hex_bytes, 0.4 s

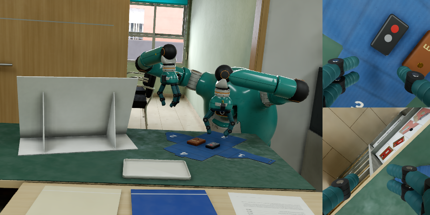R 57 330 1606, 7 100 -5, 77 -8 -63, 36, tips 0 -32 146, 12 22 147, -12 22 147. L 256 389 1386, 0 100 0, -99 0 12, 49, tips 0 36 146, 12 -30 147, -12 -30 147. Base. Camera 447, 1 21 98, 100 -6 0

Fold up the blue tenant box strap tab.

6D19BD9117B57FB7EFE0480085C7ED8007B27E78007B27E77B874784D8057F4B70A4B8007C57F68007D28018007D1801800800800
